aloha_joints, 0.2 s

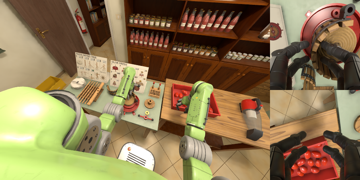R joints 0 -11 72 49 125 142 44, 516 -200 212, 1 0 -100, 17 99 0, 34, tips 18 -25 147, 18 25 147, -18 25 147, -18 -25 147. L joints 7 0 56 46 47 -130 44, 540 255 153, -2 0 -100, -100 -7 2, 22, tips 18 19 146, 18 -20 147, -18 -19 146, -18 19 146. Torso joints 820. Base. Head 22 54. Camera 102 28 858, 55 23 -81, 38 -93 0
[0.123, 0.003, 0.975, 0.811, 0.819, -2.269, 0.768, 0.18, 0.018, 0.019, 0.146, 0.018, -0.020, 0.147, -0.018, -0.019, 0.146, -0.018, 0.019, 0.146, 0.005, -0.192, 1.264, 0.851, 2.179, 2.470, 0.775, 0.27, 0.018, -0.025, 0.147, 0.018, 0.025, 0.147, -0.018, 0.025, 0.147, -0.018, -0.025, 0.147, 0.820, 0.000, 0.000, 0.000, 0.388, 0.934]

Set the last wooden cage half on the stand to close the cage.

[0.124, 0.002, 0.979, 0.811, 0.822, -2.273, 0.769, 0.18, 0.018, 0.019, 0.146, 0.018, -0.019, 0.147, -0.018, -0.020, 0.147, -0.018, 0.020, 0.147, 0.005, -0.192, 1.264, 0.851, 2.179, 2.471, 0.775, 0.27, 0.018, -0.025, 0.147, 0.018, 0.026, 0.147, -0.018, 0.026, 0.147, -0.018, -0.026, 0.147, 0.820, 0.000, 0.000, 0.000, 0.388, 0.934]
